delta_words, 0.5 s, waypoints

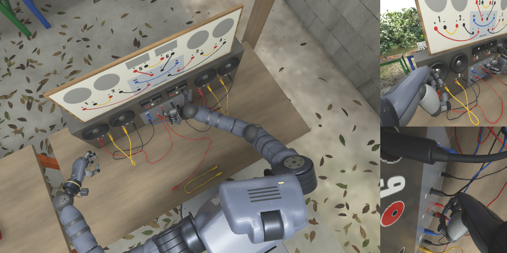R -148 1215 428, -94 34 2, 34 93 16, 1, tips 18 35 109, 18 56 109, 7 45 62, -10 43 56, -22 42 51. L -422 1068 156, 44 81 40, 26 31 -91, 12, tips 17 -28 106, 17 -66 108, 7 -44 74, -10 -40 66, -21 -39 60. Base. Camera 1355, 0 96 29, 100 0 0

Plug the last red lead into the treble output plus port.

R left 3 up 1 away 12 tipaway 1 cw 1 tipleft 1 close 1t504529477i507473477m500499501r499499501l500500500 L right 0 close 1t500500500i500500500m500500500r500500500l501500500 B500500500
